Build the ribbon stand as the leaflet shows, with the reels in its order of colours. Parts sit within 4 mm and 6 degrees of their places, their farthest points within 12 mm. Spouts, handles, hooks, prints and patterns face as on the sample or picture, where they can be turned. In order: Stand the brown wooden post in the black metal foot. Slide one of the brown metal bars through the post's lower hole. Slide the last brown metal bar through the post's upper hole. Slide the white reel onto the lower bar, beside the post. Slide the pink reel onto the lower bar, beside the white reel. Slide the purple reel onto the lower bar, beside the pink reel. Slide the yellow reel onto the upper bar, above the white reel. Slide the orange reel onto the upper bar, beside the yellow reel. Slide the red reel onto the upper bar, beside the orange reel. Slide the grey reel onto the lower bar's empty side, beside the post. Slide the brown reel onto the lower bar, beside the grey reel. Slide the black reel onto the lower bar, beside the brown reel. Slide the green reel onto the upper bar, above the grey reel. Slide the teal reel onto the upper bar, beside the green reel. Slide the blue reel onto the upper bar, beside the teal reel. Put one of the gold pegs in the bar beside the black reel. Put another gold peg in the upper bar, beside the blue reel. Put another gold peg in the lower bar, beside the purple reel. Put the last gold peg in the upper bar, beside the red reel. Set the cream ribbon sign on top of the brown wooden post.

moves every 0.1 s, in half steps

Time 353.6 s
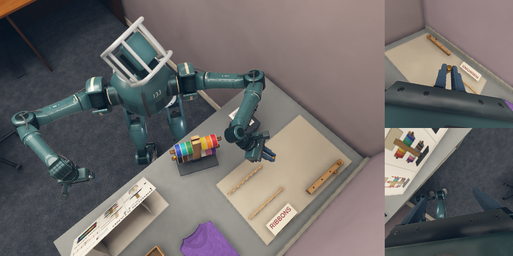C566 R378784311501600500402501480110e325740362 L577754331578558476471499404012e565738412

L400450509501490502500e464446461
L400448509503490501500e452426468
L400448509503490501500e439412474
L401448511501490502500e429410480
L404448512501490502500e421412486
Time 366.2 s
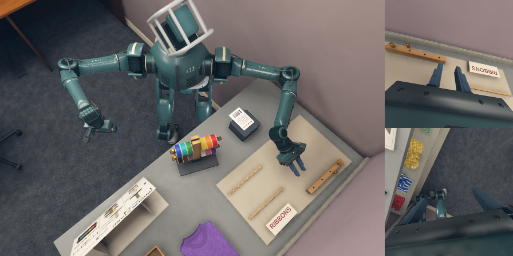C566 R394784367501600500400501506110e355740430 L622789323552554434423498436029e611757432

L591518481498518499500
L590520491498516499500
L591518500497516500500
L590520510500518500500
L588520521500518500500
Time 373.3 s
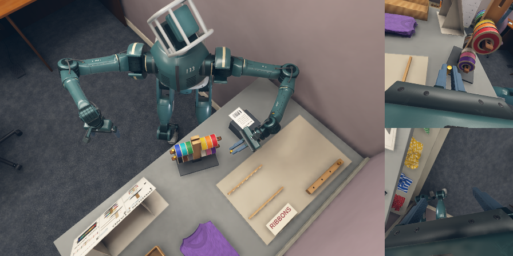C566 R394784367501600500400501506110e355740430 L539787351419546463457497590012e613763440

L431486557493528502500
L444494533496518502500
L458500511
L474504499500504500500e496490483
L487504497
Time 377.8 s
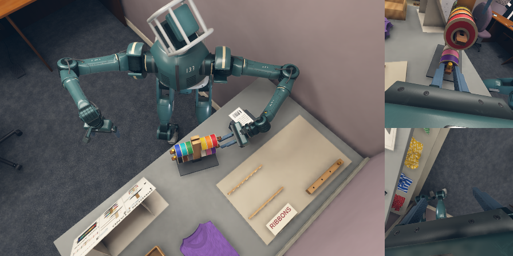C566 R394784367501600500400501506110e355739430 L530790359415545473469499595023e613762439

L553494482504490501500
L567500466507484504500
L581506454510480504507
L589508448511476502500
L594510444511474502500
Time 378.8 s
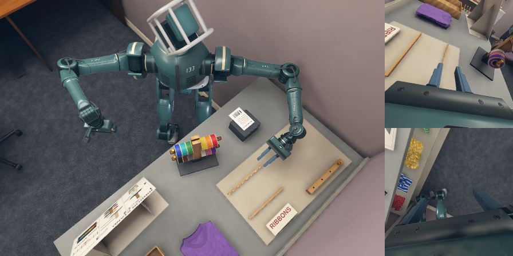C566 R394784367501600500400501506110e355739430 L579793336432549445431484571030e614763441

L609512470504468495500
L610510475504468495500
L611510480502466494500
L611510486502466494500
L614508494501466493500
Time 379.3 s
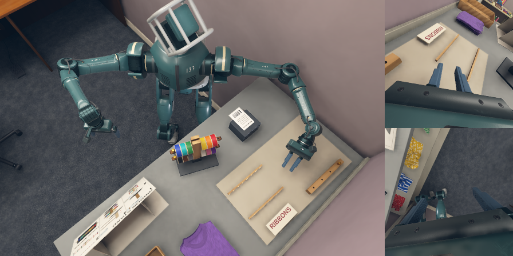C566 R394784367501600500400501506110e355739430 L610796330454554429412485546030e614763441

L615508500499468492500
L614508504499468492500
L614508507501468493500
L614506513501468493500
L612504516499468492500
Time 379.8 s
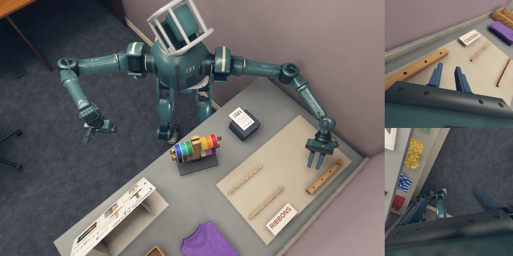C566 R394784367501600500400501506110e355739430 L641798332481556419402492517030e614763441

L610504520499468492500
L609504524501468493500
L607504527502470494500
Re500502500 L602502526500472494500e496494475
L585502522500476494500
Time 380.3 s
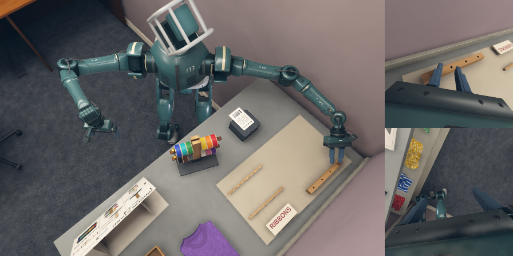C566 R394783367501600500400501506110e355740430 L670799339507557418401497490030e613763437

L559498515501482496500
L530504508501490498500
L514500502
hold
hold
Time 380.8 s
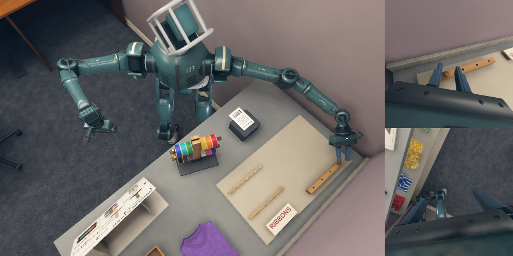C566 R394784367501600500400501506110e355740430 L676799341513557419401498483030e612763433

hold
hold
L500510500501500498500
L500522500
L500528500
L502528501
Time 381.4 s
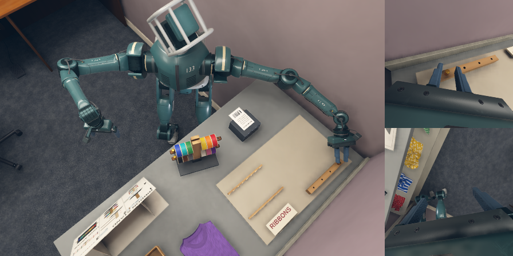C566 R394784367501600500400501506110e355740430 L676803341513557419401499483030e612764433

L500526500
L500522500
L501516498
L501510498
L498504499
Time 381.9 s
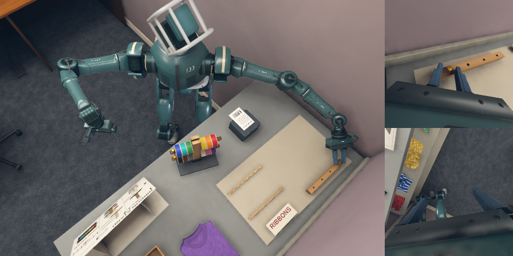C566 R394784367501600500400501506110e355740430 L676808340513557419401499483030e611766431

hold
hold
L500500500500500500479
hold
hold
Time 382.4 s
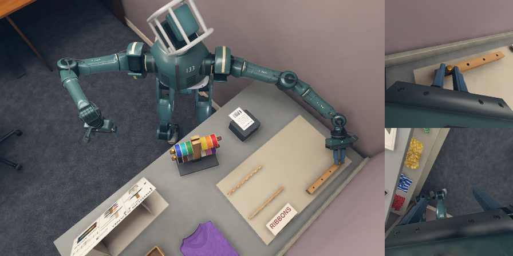C566 R394784367501600500400501506110e355740430 L676808340513557419401499483015e611766431

hold
hold
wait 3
L500494500
L500486500
L500474500
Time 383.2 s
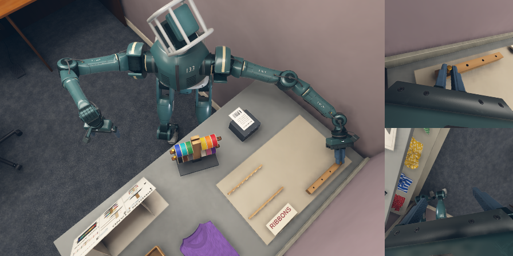C566 R394784367501600500400501506110e355740430 L676806340513557419401499483012e611765432

L500462500
L497456500
L491456498499502502500
L471460493499508504500
L450464488499516507500
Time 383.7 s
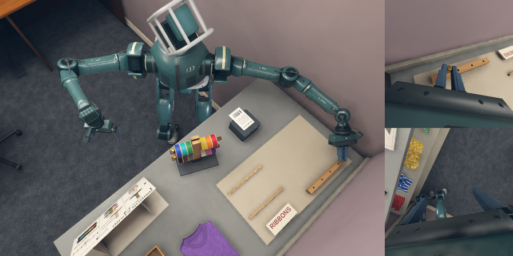C566 R394784367501600500400501506110e355740430 L672795339508557418401497488012e612762435

L422468482501522511500
L402472478501528514500
L389472477499532513500
L387472480498532514500
L386472485497534513500
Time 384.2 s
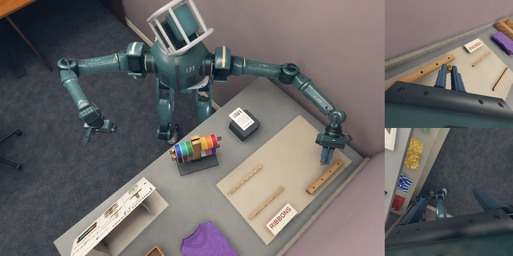C566 R394784367501600500400501506110e355740430 L644787334480556420402485515012e613762440

L386472487496536510500
L388472494496536507500
L387470499493536508500
L387472504493538505500
L387472507493538505500
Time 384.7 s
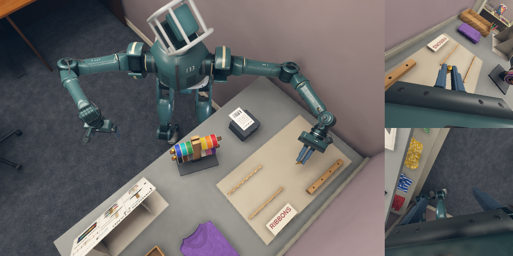C566 R394784367501600500400501506110e355740430 L613779334450550429414482548012e614762442

L389472511493536502500
L389472517492536501500
L391472521493536499500
L392472525493536499500
L391474530494534498500
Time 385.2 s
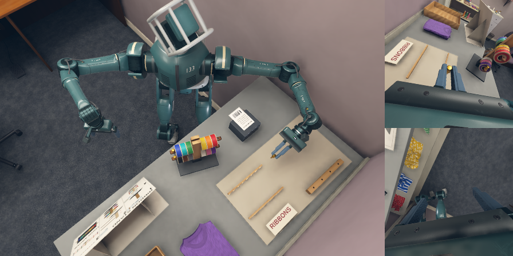C566 R394784367501600500400501506110e355740430 L583772339430546446434487574012e614761442

L394474532493532496500
L395474535494530495500
L396476536495528493500
L399478539497526492500
Re502500501 L401476540497524492500e496486486
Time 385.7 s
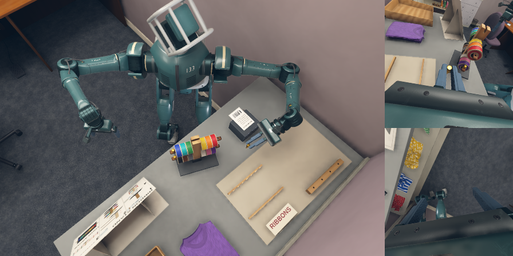C566 R394784367501600500400501506110e355740430 L555765350421550464456495589012e613761440

L402476542498522490500
L397474548498520487500
L405482541499516489500
L421488529500514494500
L440496514500510497500
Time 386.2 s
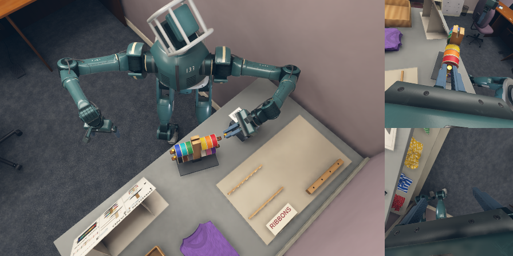C566 R394784367501600500400501506110e355740430 L531761359421556476470499595012e612756433

L458502503
L473504497498502499500
L486504495
L494502498500500500500
L498500499
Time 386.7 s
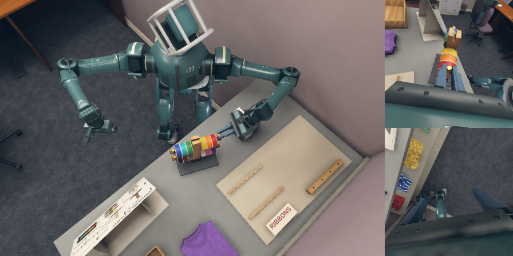C566 R394784367501600500400501506110e355740430 L525761359421557477471500596012e610755429

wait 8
L498502499
L497504500
L499508502
L500510500
L500510500
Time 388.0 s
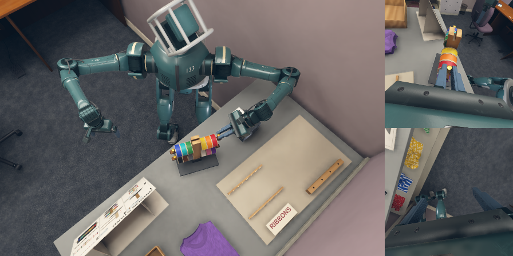C566 R394784367501600500400501506110e355740430 L525763359421557477471500596012e610755429

L500510500
L500510500
L500510500
L500510500
L500510500
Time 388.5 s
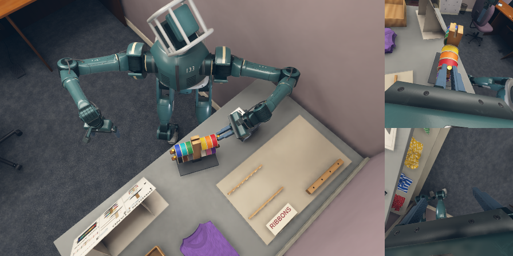C566 R394784367501600500400501506110e355740430 L525766359421557477471500596012e610756430

L501510498
L501510498
L500510500
L500508500
L500506500
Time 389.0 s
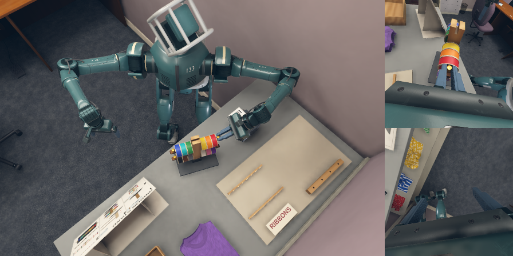C566 R394784367501600500400501506110e355740430 L525768359421557477471499596012e611757430

hold
hold
hold
L500500500500500500511
hold
hold
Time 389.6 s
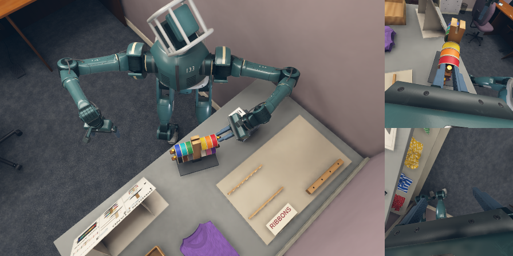C566 R394784367501600500400501506110e355740430 L525769359421557477471499596023e611757430

hold
L502498501
L506496502
L511492502
L517488505
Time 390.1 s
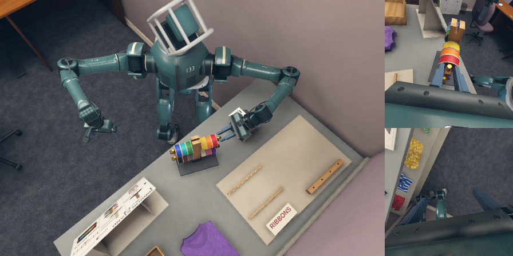C566 R394784367501600500400501506110e355740430 L527767359421557477471499596023e611757431

L527486505500498500500
L540490500500496500500
L555498495501494498500
L572506488503488497500
L587514480504484495540
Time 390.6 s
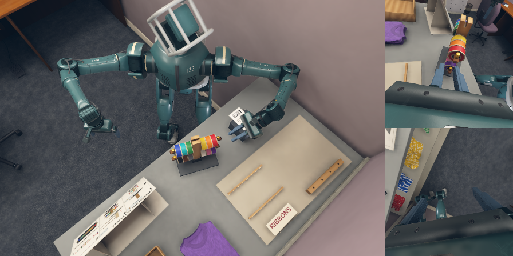C566 R394784367501600500400501506110e355740430 L541767358424558471464499593023e613759437

L598518477504482495540
L603520476504482495540
L605522475504480495540
L601522477504480495533
L598520477504482495500
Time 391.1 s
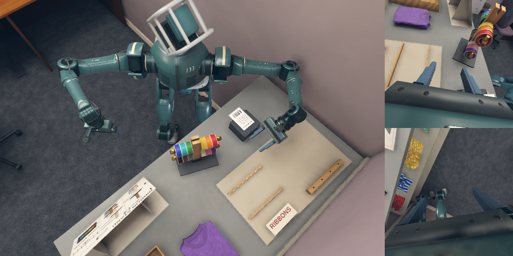C566 R394784367501600500400501506110e355740430 L569772351432562461448497586065e614761443

L581516481504484495500
L554512487501490496500
L531506492500494497500
hold
hold
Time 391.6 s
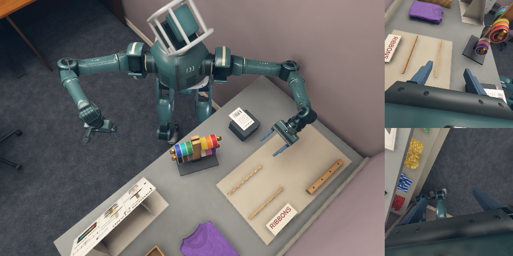C566 R394784367501600500400501506110e355740430 L580774349436564457442497582075e614761444

hold
L500500500
B500500499
B500500492
B500500480
B500500465
B500500451
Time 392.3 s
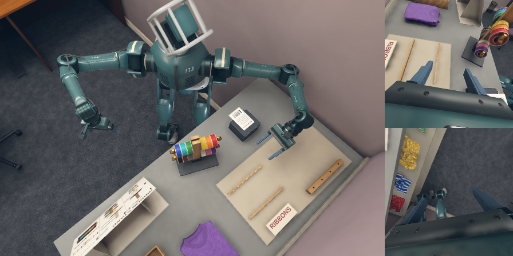C566 R389784372501600500401501512110e353740437 L573774343434564461447497585075e612761436

B499499441
B499499433
B499500429
B499500427
B499500430
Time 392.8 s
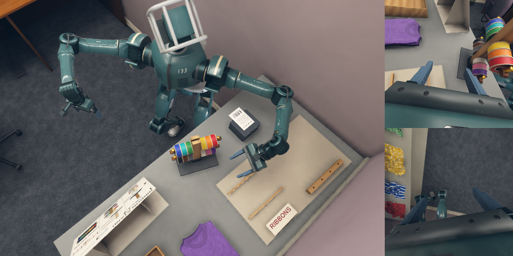C566 R367784399501600500407501536110e349740471 L538774325426564479470497595075e599761405

B499500435
B499500443
B500500454
B500500468
B500500482
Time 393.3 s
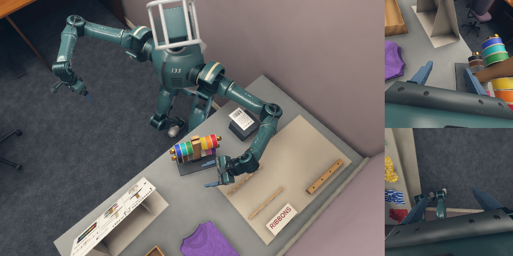C566 R355784423501600499416501554110e352740497 L508774316423564494490497599075e584761383

hold
hold
hold
hold
hold
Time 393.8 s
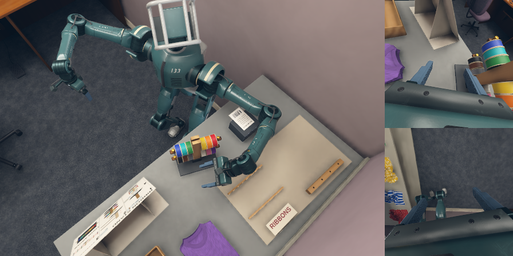C566 R355784424501600500416501555110e352740498 L507774316423564494491498600075e584761382

L511504496500498500500
L524508493500494498500
L544514485501488496500
L562520478501482494500
L581526472502476492500
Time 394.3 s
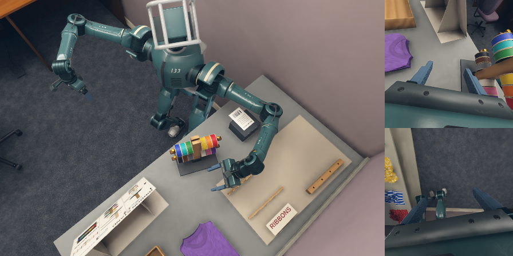C566 R355784424501600500416501555110e352740498 L518778312426566487480497598075e586762385

L592530468502474492500
L597532467502472492500
L599532467502472492500
L599532467502472492500
L599530467502472492500
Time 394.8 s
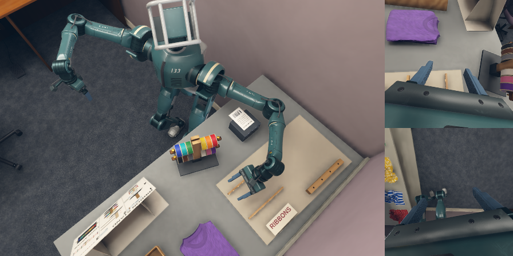C566 R355784424501600500416501555110e352740498 L545786303437571470455498589075e590764391

L599530467502472490500
L599532467502472490500e500504502
L599532467502472492500e496504497
L599532467502472492500e495502495
L599532467502472490500e494496489
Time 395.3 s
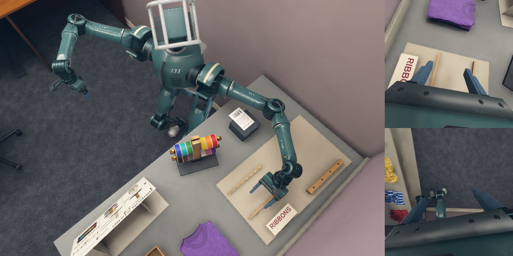C566 R355783424501600500416501555110e352740498 L572795294452576457433500574075e590764392

L598530469502472490500e489496483
L600530470500472490500e486498477
L598530469500472492500
L596530471502474492500
L587528473502476492500
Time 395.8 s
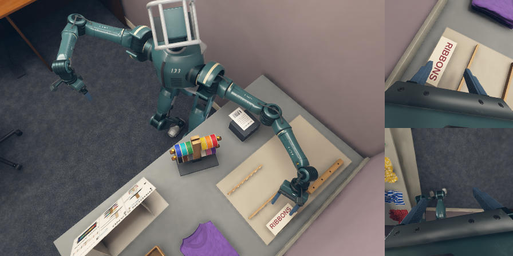C566 R355784424501600500416501555110e352740498 L599803286470580448417505555075e585763384

L564520478501482494500
L537512487501488496500
L518506493
hold
hold
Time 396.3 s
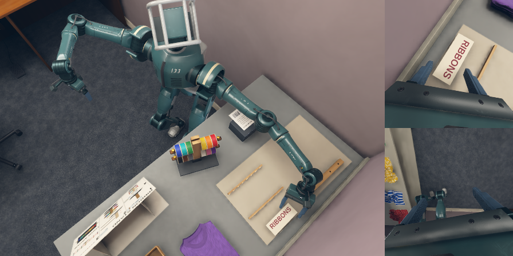C566 R355784424501600500416501555110e352740498 L606806283476581447413506549075e578763375

hold
hold
L503510496500498498500
L505518495
L503526496
L498528498
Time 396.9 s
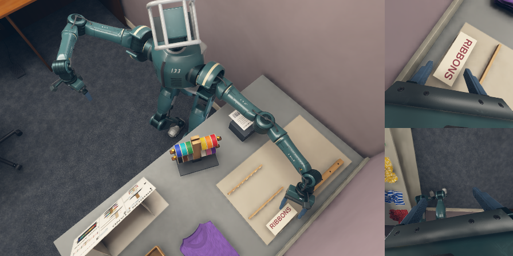C566 R355784424501600500416501555110e352740498 L607809283477581446413507548075e576764374

L500524500
L500520502
L500516500
L500510500
hold
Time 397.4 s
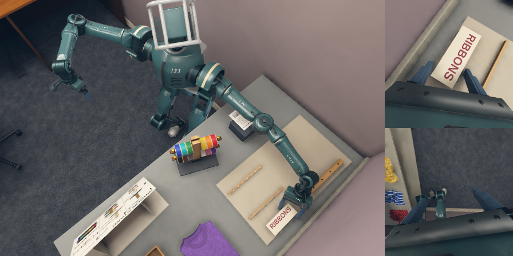C566 R355784424501600500416501555110e352740498 L607814282477581446413507548075e576766373

hold
hold
L500500500498500500472
hold
L502500500500500500500
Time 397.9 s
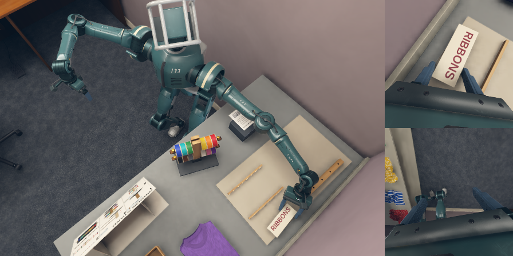C566 R355784424501600500416501555110e352740498 L607814283477581446413508548060e578765375

hold
hold
hold
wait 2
L500488500
L498472500
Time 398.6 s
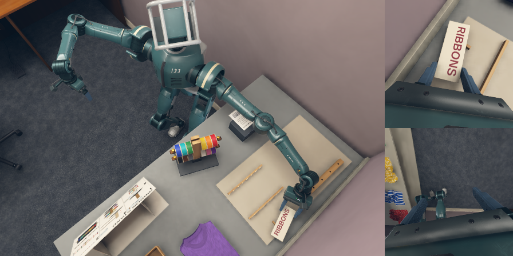C566 R355784424501600500416501555110e352740498 L607813282477581446413507548057e577765374

L491454502500498502500
L480444506499498506500
L459444512500496512500
L437452518498492518500
L422456523499490522500
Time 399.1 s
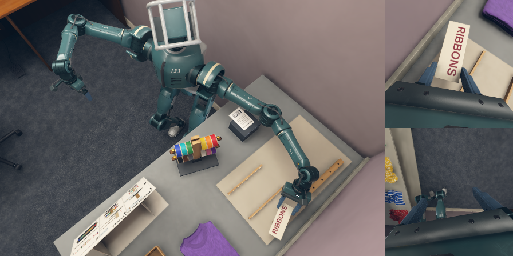C566 R355784424501600500416501555110e352740498 L598800285473579445410501545057e586763385

Re500500502 L408454528499488526500e535512558
L400454528498488528500e528516553
L398452528500488531500e520512541
L400452528500488529500e515508534
L400452528500488529500
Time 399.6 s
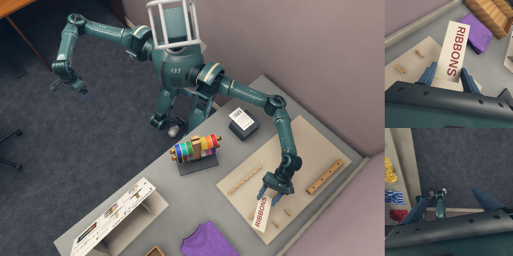C566 R355784424501600500416501555110e352740498 L572787293461570440408478534057e593766398

L402452529500488529500
L403452527498490528500
L403452527498490528500
L402450529500488529500e502506509
L404450529500488529500e501506504
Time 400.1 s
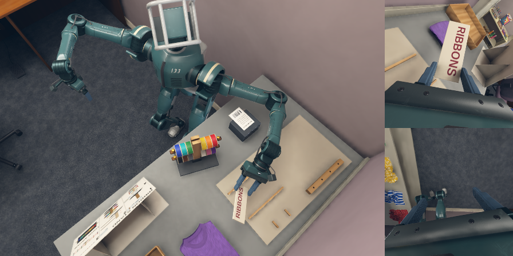C566 R355783424501600500416501555110e352740498 L546774301452559435414455523057e595767403

L405450527500488529500e499498496
L405452527500488529500e496496489
L405452527498488528500
L405450525498486528500
L406450528500486529500
